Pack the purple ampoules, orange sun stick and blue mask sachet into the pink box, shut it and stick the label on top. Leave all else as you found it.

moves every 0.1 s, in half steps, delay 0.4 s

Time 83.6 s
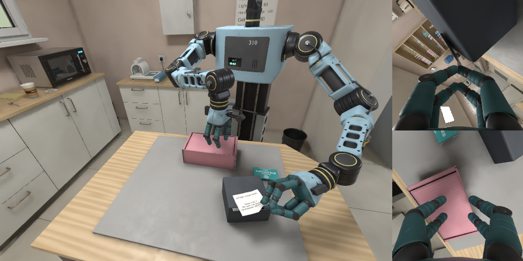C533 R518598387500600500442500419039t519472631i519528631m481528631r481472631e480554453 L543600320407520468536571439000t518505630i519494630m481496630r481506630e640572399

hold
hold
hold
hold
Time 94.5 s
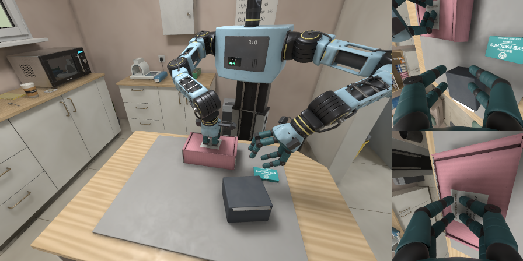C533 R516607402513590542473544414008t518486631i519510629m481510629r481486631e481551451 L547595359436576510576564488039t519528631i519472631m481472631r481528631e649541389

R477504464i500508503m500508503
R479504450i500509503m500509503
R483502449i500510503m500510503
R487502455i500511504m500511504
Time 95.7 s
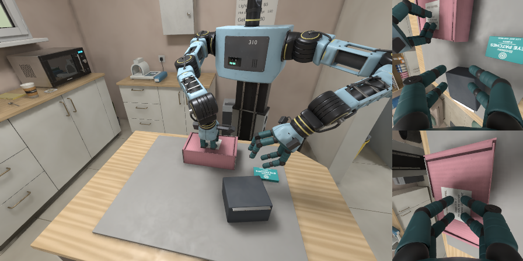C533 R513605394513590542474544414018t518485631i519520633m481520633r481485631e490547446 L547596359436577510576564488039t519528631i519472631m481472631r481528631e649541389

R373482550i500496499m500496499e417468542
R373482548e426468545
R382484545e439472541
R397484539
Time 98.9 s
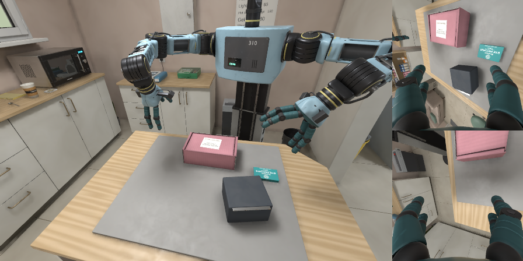C533 R463581413513590542474544414112t518432630i519568630m481568630r481432630e458526467 L561578363436577510576564488112t519566631i519434631m481434631r481566631e661534399

hold
hold
hold
hold
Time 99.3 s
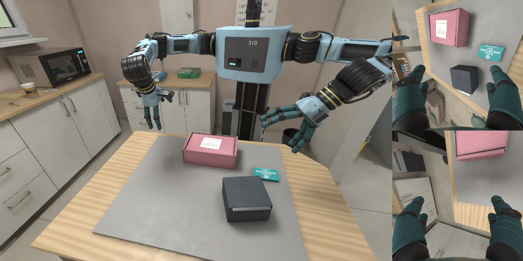C533 R463581413513590542474544414112t518432630i519568630m481568630r481432630e458526467 L561578363436577510576564488112t519566631i519434631m481434631r481566631e661534399

done
